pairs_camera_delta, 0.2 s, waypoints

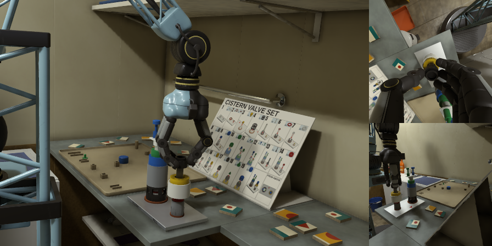R -6 88 998, -7 98 19, -99 -4 -14, 31, tips 0 -25 175, 30 21 176, 0 29 178, -30 19 177. Base. Camera 447, 6 -98 -19

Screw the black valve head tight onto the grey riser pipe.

position x=-1 y=+0 z=-3 rotation rx=-2.6 ry=+37.0 rz=+6.8 grip=-15 thumb thumb_x=+0 thumb_y=+9 thumb_z=-3 index index_x=+0 index_y=-2 index_z=+0 middle middle_x=+0 middle_y=-11 middle_z=-3 ring ring_x=+0 ring_y=-3 ring_z=+0 | base forward=+0 left=+0 turn_left=+0.0
